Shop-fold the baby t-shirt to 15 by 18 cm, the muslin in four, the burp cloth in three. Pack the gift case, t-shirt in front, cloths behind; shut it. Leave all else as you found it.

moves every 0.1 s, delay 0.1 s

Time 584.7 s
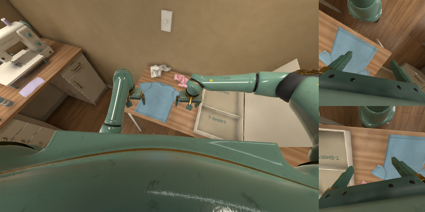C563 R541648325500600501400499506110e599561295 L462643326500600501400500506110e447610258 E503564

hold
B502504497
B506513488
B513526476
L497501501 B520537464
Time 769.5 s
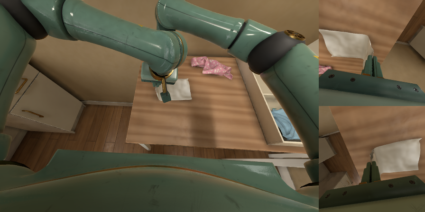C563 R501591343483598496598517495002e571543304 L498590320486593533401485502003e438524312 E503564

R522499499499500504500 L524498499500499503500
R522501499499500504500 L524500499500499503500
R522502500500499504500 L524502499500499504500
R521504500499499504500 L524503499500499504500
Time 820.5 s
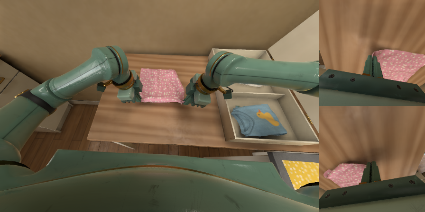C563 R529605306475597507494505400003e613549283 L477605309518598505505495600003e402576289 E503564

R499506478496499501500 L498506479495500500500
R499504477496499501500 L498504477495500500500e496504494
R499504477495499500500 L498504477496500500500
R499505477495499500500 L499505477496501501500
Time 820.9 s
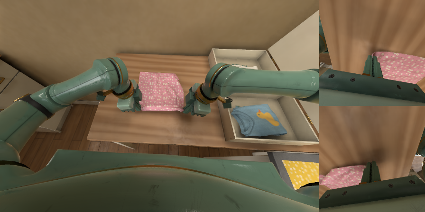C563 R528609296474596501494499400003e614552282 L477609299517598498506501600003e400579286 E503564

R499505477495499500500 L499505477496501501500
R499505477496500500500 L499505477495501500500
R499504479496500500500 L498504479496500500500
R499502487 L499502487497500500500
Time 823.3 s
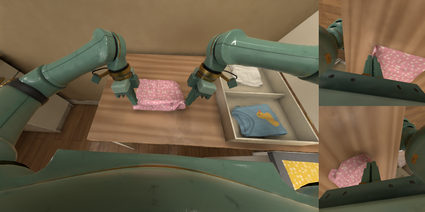C563 R529597304473593474498473404003e609543287 L475599304516595472508527596003e401567295 E503564

R500511520496500500500 L499510516496501501500
R500514520496499500500 L499512515495501500500e509508501
R500515519496499500500 L499513514495501500500
R500516516496500500500 L499514512496500501500
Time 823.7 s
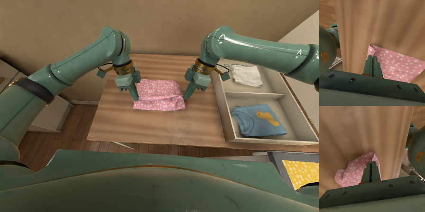C563 R528601312472591469499467405003e606546290 L475603310516593466509533594003e404568295 E503564

R501517513497500500500 L499515510497500501500
R501519512497499500500 L499516509497500501500
R500519511497499499500 L499515508497501501500
R500513507498500499500 L499510505
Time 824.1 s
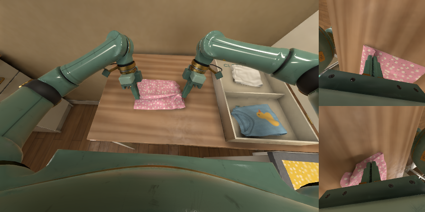C563 R528609318472589463500462408003e599551293 L475609315515591460509539592003e408572296 E503564

hold
hold
hold
R501494490502500500500 L499494493503500500500
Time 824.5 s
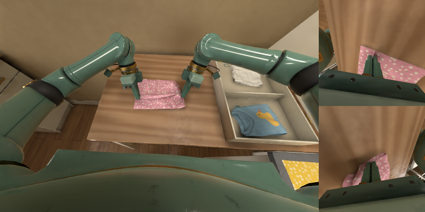C563 R528610319472589463500461408003e599551293 L475610316514591460509539592003e409572296 E503564

R500488480505500500500 L499487487505499500500
R500484474506500499500 L499483483506499500500
R500485474505501499500 L499484483506500500500
R500489476505501499500 L499488483506500500500e490499495
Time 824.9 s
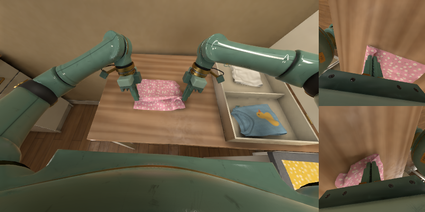C563 R528605310473592470499469405003e605548290 L474605310515593468508531595003e404570295 E503564

R500493477505501500500 L499492481506500500500
R500495476506500500500 L499494480505500500500
R500496476506500500500 L499494480505500500500
R501500478505501499500 L499499481505499500500
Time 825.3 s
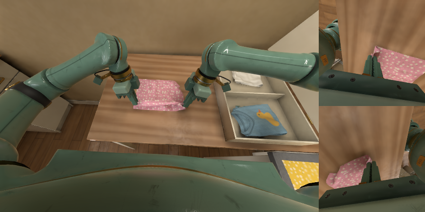C563 R528603301473594479498477403003e610547286 L474602302516596476508523597003e400570293 E503564

R500504479504501499500 L499504482505499500500
R500507479504500500500 L499506482505500500500
R500507482504500500500 L499505485504500500500
R500504494500500500500 L500504496500500500500
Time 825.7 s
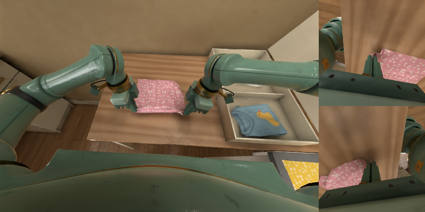C563 R528605292473595485497483401003e613549283 L474604295516597483507516598003e398572289 E503564

R501501508496499500500 L500502508495501500500
R501500517493499500500 L500501516493501501500e507500505
R501501518493499500500 L500501517492501501500
R500503519491499501500 L500505518491501501500
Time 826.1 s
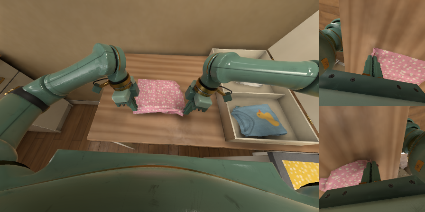C563 R528606297473594478498476403003e611549284 L474604299516596476508523597003e399572290 E503564

R500507521490499501500 L499510520490501500500
R500512521490499500500 L499515519490501500500
R501513516493499500500 L499516514492500501500
R501508508496499500500 L499511507496500501500
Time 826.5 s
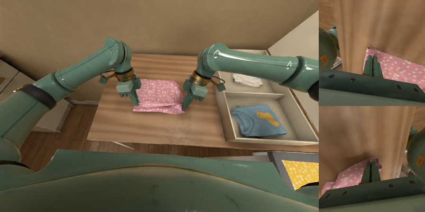C563 R528609305473590465500463407003e606550288 L474609306515591462509537593003e403573292 E503564

R500503502
hold
hold
R501499501503501500514 L499499501503500500505
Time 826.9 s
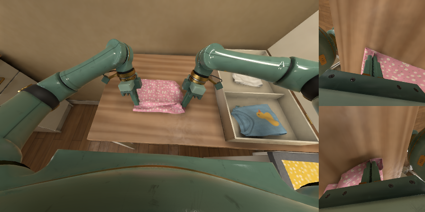C563 R528611306473589463500461408003e604552290 L474611308515591460509539592003e405573293 E503564

R501498502506501500509 L500499502506500500509
R500498502507501500500 L500498502507499500500
R500498503507501499507 L501498503508499500507
R500498504508501499500 L501498504509499499500
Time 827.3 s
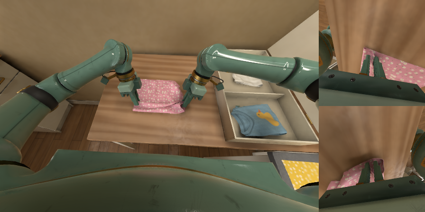C563 R528611307473591470499469405012e606551289 L474611309515593468508531595019e404574292 E503564

R500498505510501499509 L501499505510499499507
R500499505511501499500 L500499505511499500500e498508494
R500499505510501500500 L500499505510499500500
R500499503507501500500 L500499503506500500500
